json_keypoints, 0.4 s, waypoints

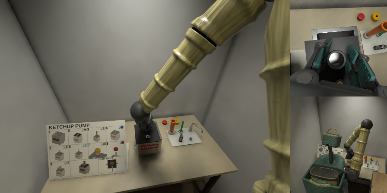R 603 -92 209, 46 -20 -87, -39 -92 0, 40. Camera 140 -14 694, 85 -13 -51, -15 -99 0
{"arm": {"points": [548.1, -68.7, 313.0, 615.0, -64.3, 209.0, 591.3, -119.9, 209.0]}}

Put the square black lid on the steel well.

{"arm": {"points": [558.8, -72.8, 311.4, 617.8, -86.5, 207.3, 609.7, -105.6, 207.3]}}
